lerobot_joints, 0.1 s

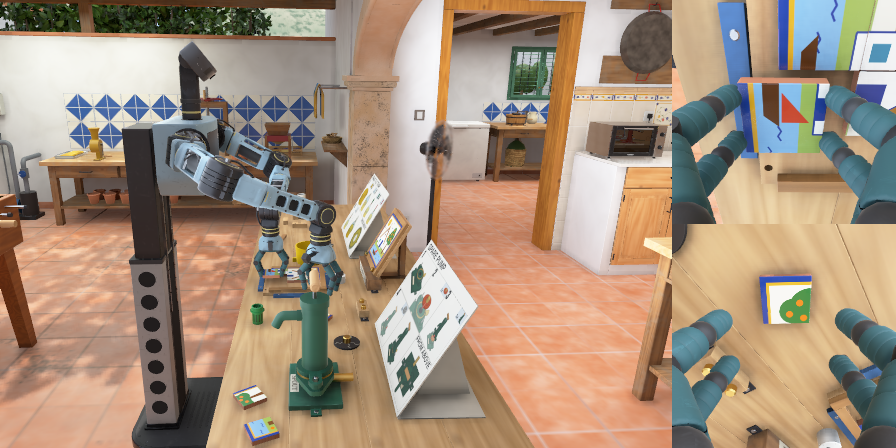R joints 80 65 -105 95 -97 67 64, 463 -352 111, 0 0 -100, -85 53 0, 67, tips 19 -41 131, 19 41 131, -19 42 131, -19 -41 131. L joints 65 3 -108 93 -117 74 98, 305 -69 46, 0 0 -100, 100 0 0, 52, tips 19 34 131, 19 -35 131, -19 -35 131, -19 34 131. Torso joints 797. Base. Camera 408 -1709 706, 7 96 -29, 100 -7 1
{"right_j1.pos": 80.3, "right_j2.pos": 64.8, "right_j3.pos": -104.7, "right_j4.pos": 94.6, "right_j5.pos": -96.5, "right_j6.pos": 66.9, "right_j7.pos": 63.5, "right_grip.pos": 60, "right_thumb_x.pos": 18.6, "right_thumb_y.pos": -41.4, "right_thumb_z.pos": 131.0, "right_index_x.pos": 18.6, "right_index_y.pos": 41.4, "right_index_z.pos": 131.0, "right_middle_x.pos": -18.6, "right_middle_y.pos": 41.7, "right_middle_z.pos": 131.0, "right_ring_x.pos": -18.6, "right_ring_y.pos": -41.5, "right_ring_z.pos": 131.0, "left_j1.pos": 65.3, "left_j2.pos": 2.7, "left_j3.pos": -107.7, "left_j4.pos": 92.8, "left_j5.pos": -116.7, "left_j6.pos": 74.1, "left_j7.pos": 98.0, "left_grip.pos": 47, "left_thumb_x.pos": 18.6, "left_thumb_y.pos": 33.6, "left_thumb_z.pos": 130.5, "left_index_x.pos": 18.6, "left_index_y.pos": -34.7, "left_index_z.pos": 130.9, "left_middle_x.pos": -18.6, "left_middle_y.pos": -34.7, "left_middle_z.pos": 131.0, "left_ring_x.pos": -18.6, "left_ring_y.pos": 33.7, "left_ring_z.pos": 130.9, "t1.pos": 797.5, "forward.pos": 0.0, "left.pos": 0.0, "turn_left.pos": 0.0}

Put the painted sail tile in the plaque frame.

{"right_j1.pos": 80.3, "right_j2.pos": 64.8, "right_j3.pos": -104.7, "right_j4.pos": 94.5, "right_j5.pos": -96.5, "right_j6.pos": 66.9, "right_j7.pos": 63.5, "right_grip.pos": 60, "right_thumb_x.pos": 18.6, "right_thumb_y.pos": -41.5, "right_thumb_z.pos": 131.0, "right_index_x.pos": 18.6, "right_index_y.pos": 41.1, "right_index_z.pos": 131.0, "right_middle_x.pos": -18.6, "right_middle_y.pos": 41.4, "right_middle_z.pos": 131.4, "right_ring_x.pos": -18.6, "right_ring_y.pos": -41.8, "right_ring_z.pos": 131.1, "left_j1.pos": 64.8, "left_j2.pos": 2.2, "left_j3.pos": -108.3, "left_j4.pos": 91.7, "left_j5.pos": -117.3, "left_j6.pos": 73.6, "left_j7.pos": 97.9, "left_grip.pos": 33, "left_thumb_x.pos": 18.6, "left_thumb_y.pos": 22.2, "left_thumb_z.pos": 128.7, "left_index_x.pos": 18.6, "left_index_y.pos": -17.7, "left_index_z.pos": 128.1, "left_middle_x.pos": -18.6, "left_middle_y.pos": -17.5, "left_middle_z.pos": 127.8, "left_ring_x.pos": -18.6, "left_ring_y.pos": 17.2, "left_ring_z.pos": 128.0, "t1.pos": 797.5, "forward.pos": 0.0, "left.pos": -0.1, "turn_left.pos": 0.0}
